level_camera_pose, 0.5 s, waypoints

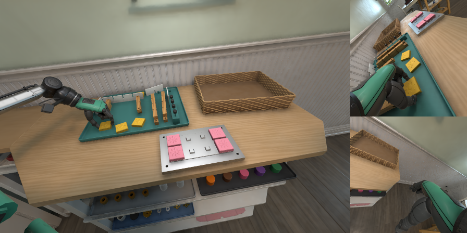R 469 95 105, 0 100 0, 38 0 92, 96, tips 15 -12 123, 21 106 124, 4 106 125, -13 107 122, -28 104 102. L -341 368 427, 2 100 1, -97 2 -25, 27, tips 15 -17 124, 15 -75 125, 6 -44 71, -10 -40 63, -21 -40 57. Base. Head 23 29. Camera 388, -5 63 78, 100 7 0
R617524276500600500538500592096t500500500i500500500m500500500r500500500l500500500 L415592357502600501403502475027t500500500i500500500m500500500r500500500l500500500 B500500500 E500500

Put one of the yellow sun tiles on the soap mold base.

L415581356502600501404502473013t501481497i502519496m500500495r500500495l500500497 E499500
